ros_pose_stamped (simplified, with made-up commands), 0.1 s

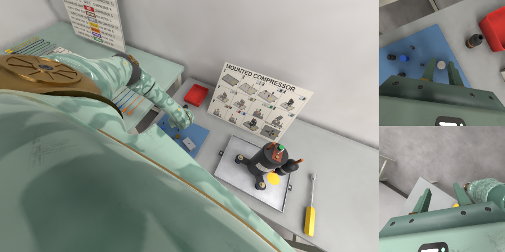R 327 -515 320, -19 -31 -93, -87 50 1, 55. L 359 412 41, 23 48 -85, 91 -42 0, 30. Base. Head 44 59. Camera 75 47 749, 37 36 -86, 69 -72 0
right_pose: {position: {x: 0.3271, y: -0.5147, z: 0.3201}, orientation: {x: 0.493, y: -0.850, z: 0.087, w: 0.164}}
right_gripper: {position: 0.0550}
left_pose: {position: {x: 0.3592, y: 0.4123, z: 0.0414}, orientation: {x: -0.810, y: -0.516, z: -0.234, w: 0.148}}
left_gripper: {position: 0.0304}
base: {forward: 0.0000, left: 0.0000, turn_left: 0.000}
head: {pan: 0.768, tilt: 1.030}

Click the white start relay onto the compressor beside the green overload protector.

right_pose: {position: {x: 0.3270, y: -0.5148, z: 0.3202}, orientation: {x: 0.493, y: -0.850, z: 0.087, w: 0.164}}
left_pose: {position: {x: 0.3588, y: 0.4112, z: 0.0325}, orientation: {x: -0.811, y: -0.516, z: -0.234, w: 0.147}}
head: {pan: 0.766, tilt: 1.029}
